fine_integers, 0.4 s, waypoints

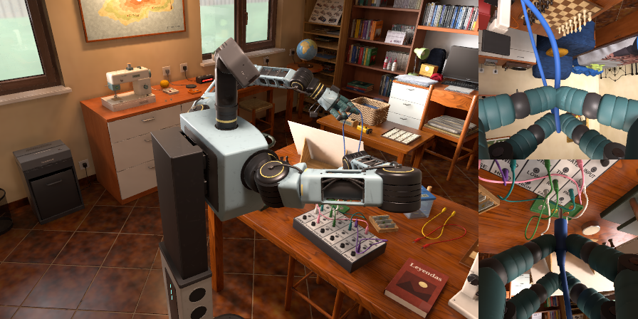R 484 -80 1053, 39 52 -76, -70 70 12, 5, tips 19 -8 131, 19 13 131, -19 5 130, -19 -5 130. L 551 -8 1287, 61 -61 -50, 71 71 0, 0, tips 19 4 109, 19 -7 110, -19 -6 129, -19 7 129. Base. Camera -364 -839 1730, 42 77 -47, 88 -48 0
48402,-8016,105295,-9128,23296,4821,466,1857,-810,13068,1857,1276,13079,-1857,526,13003,-1857,-514,12996,55123,-815,128731,8121,19682,-4718,0,1857,386,10936,1857,-703,10966,-1857,-630,12915,-1857,690,12943,0,0,0

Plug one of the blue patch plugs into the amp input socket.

48410,-7983,105299,-9136,23300,4803,0,1857,843,12203,1857,-1119,11878,-1857,-1517,11790,-1857,1522,11788,55135,-769,128730,8119,19688,-4720,0,1857,-980,9734,1857,1376,8743,-1857,-280,12775,-1857,329,12797,449,-1134,215
